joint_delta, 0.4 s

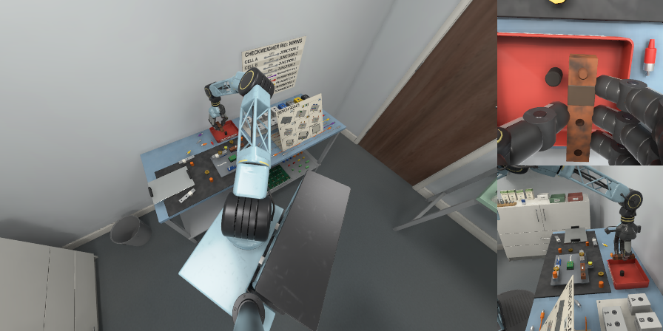R joints 68 72 46 68 -51 61 -78, 650 -596 110, -1 2 -100, 51 86 1, 19, tips 0 -22 175, 30 20 178, 0 20 178, -30 20 178. Torso joints 627. Base. Camera -24 140 968, 28 -50 -82, -87 -50 0

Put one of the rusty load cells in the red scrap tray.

R483521496455497505472485t500515494i500491497m500492497r500491497 B500500500
